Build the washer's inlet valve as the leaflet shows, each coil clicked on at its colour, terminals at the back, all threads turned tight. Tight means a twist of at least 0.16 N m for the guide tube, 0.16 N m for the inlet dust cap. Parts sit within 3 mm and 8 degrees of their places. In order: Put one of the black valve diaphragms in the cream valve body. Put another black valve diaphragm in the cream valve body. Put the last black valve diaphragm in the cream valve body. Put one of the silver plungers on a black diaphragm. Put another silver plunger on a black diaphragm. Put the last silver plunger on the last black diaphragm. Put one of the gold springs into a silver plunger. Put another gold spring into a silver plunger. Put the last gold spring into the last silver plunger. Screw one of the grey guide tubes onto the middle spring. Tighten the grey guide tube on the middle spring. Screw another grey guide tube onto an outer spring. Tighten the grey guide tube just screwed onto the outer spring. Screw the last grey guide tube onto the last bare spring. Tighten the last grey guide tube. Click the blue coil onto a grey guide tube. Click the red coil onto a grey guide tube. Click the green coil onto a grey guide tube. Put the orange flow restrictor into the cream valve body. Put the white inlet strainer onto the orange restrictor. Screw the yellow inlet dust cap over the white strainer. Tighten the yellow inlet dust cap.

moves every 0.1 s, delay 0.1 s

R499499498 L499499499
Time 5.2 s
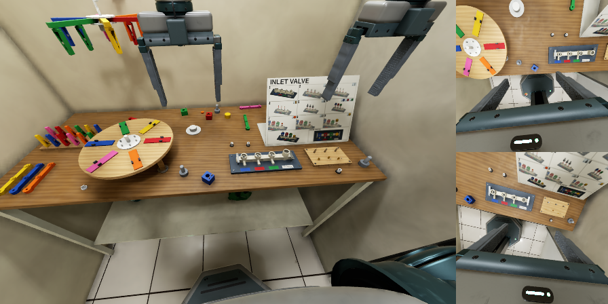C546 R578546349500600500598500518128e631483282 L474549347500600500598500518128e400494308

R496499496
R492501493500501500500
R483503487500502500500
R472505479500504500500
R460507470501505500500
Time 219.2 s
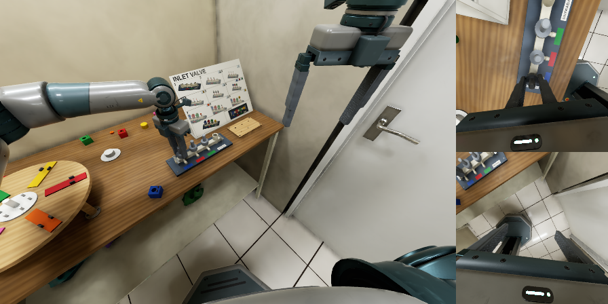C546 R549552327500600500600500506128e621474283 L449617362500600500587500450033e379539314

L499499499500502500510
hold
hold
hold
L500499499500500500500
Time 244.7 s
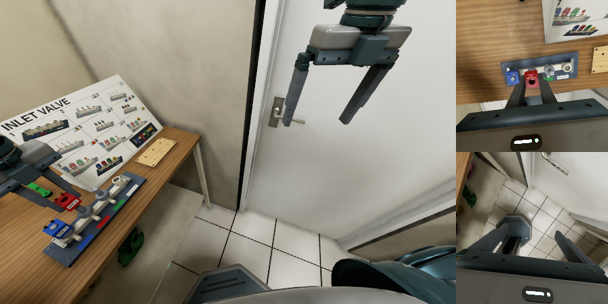C546 R549551328500600500600500506128e621474283 L388600301500600500535500594033e333537237

L501511500
L501508500
L501503499
hold
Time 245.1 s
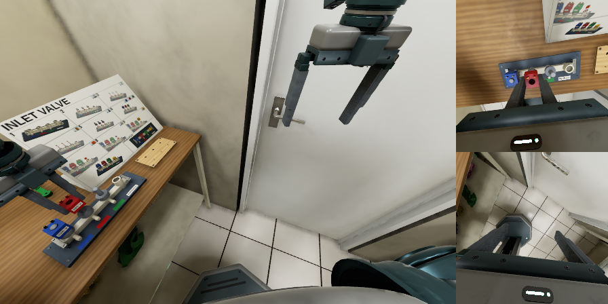C546 R549551328500600500600500506128e621474283 L389604301500600500535500594033e333538237

hold
hold
L501504499
L501509499
L501516499
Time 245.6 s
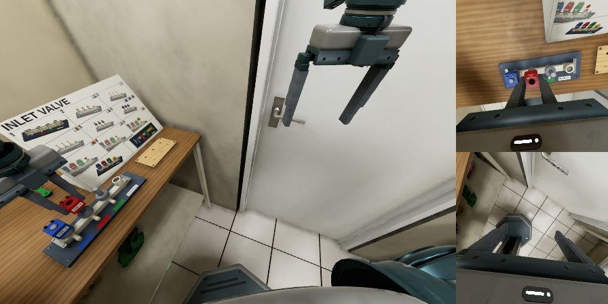C546 R549551328500600500600500506128e621474283 L389605301500600500535500594033e333539237

L500519499e500502501
L500519499
L501517499
L501514499
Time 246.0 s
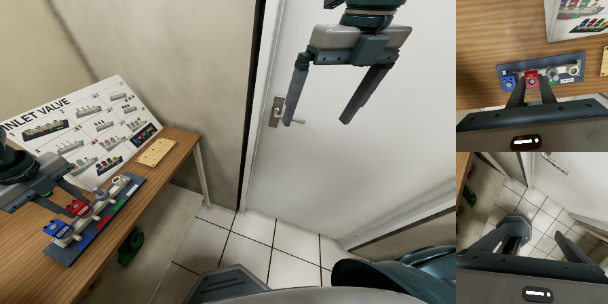C546 R549551328500600500600500506128e621474283 L388610301500600500535500594033e333539237

L501516499
L501517499
hold
hold
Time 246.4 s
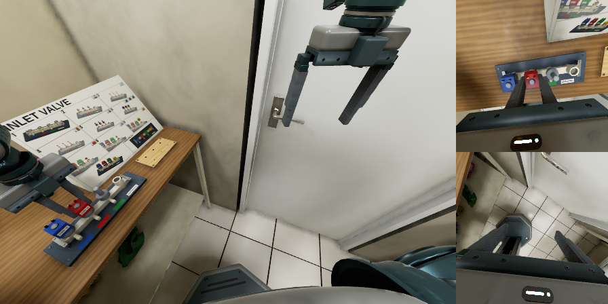C545 R549552328500600500600500506128e620474284 L388611302500600500535500594033e332540239

hold
hold
L500508498
L501501498
L501498498
